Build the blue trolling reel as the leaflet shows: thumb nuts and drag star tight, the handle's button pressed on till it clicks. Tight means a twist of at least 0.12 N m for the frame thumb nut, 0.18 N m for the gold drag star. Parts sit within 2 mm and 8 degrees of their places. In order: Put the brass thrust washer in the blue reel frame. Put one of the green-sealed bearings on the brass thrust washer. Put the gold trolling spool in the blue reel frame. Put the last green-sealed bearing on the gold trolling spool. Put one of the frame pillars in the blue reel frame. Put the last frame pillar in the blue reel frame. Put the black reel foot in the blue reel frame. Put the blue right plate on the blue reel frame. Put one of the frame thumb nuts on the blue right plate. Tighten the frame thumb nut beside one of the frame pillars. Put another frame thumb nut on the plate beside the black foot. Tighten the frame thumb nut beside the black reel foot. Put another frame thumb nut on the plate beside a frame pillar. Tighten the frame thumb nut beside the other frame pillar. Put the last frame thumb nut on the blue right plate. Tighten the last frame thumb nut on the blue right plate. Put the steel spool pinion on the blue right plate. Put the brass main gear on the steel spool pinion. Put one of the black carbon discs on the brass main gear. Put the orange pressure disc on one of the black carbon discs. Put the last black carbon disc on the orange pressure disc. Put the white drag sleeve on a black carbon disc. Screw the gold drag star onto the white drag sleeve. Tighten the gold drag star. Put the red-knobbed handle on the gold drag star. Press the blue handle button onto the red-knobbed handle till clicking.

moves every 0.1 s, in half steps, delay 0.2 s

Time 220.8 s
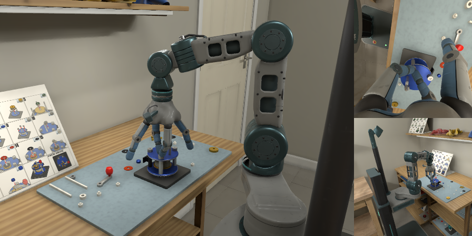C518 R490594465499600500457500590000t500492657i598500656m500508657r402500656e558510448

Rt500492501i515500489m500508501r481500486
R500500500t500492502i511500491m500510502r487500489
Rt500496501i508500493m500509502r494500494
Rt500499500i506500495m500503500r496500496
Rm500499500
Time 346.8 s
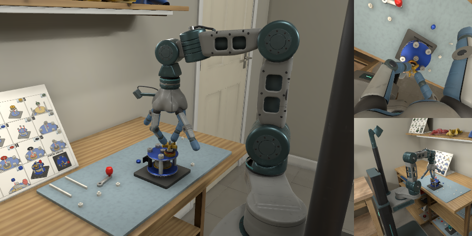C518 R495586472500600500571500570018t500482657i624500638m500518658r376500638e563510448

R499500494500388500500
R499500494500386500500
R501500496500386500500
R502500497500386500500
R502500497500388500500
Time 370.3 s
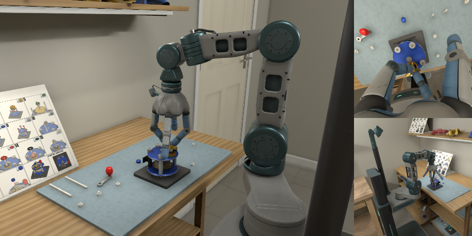C518 R497589473500600500599500488006t500487656i608500651m500513655r387500648e563510447

R496492499498426499500t500495501i516500487m500505502r490500492
R496498499498398499500i511500492m500504501
R496500499500388500500i506500495
R495500496500386500500i503500498
R496500495500386500500
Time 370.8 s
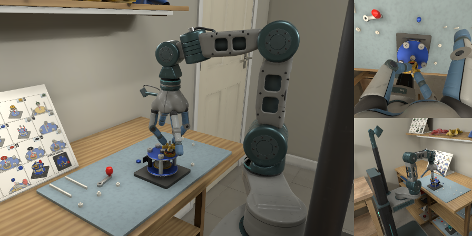C518 R496588472500600500594500534016t500482657i621500640m500517657r377500639e562510448

R498500496500388500500
R500500497500388500500
R500500497500388500500
R499500494500388500500
R502500494500388500500
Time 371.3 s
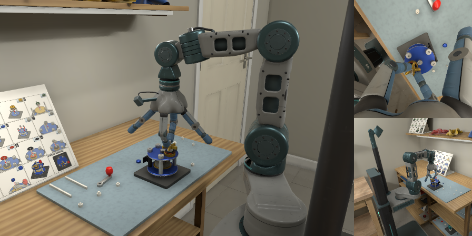C518 R495588471500600500518500598017t500482657i624500638m500518657r376500638e562510448

R504500495500388500500
R501504498500412500500t500502499m500497499
R498510499500456500500t500505498i498500502m500492497r502500502
R498512499500488500500t500505500i500500499m500495500r501500500
Rr500500499
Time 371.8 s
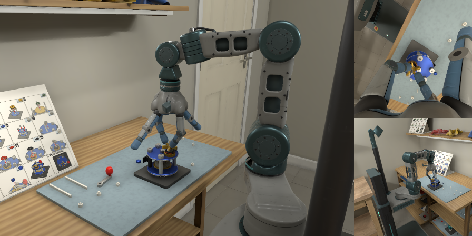C518 R496588470500600500430500571016t500482657i624500638m500518657r376500638e563510448

Rt500503501i501500499m500498502r499500499
R500504500t500502499m500496498
Rt500504497i498500502m500493496r501500501
Rt500506497i497500503m500491495r504500504
R500504500501514498500i496500503m500492497r506500505
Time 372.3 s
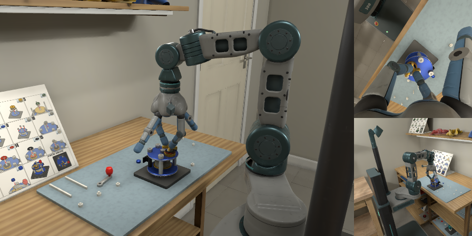C518 R495589470499600500426500567007t500487658i624500638m500513658r376500638e563510448

R499504502501538498500t500507498m500491496r506500505
R499504502500556500500t500507497i497500502m500490495
R499504502500562500500t500508496i494500505m500489494r505500504e500502507
R499506502500564500500t500509495i496500504m500487493
R500504503499564502500i495500504m500486492r504500503
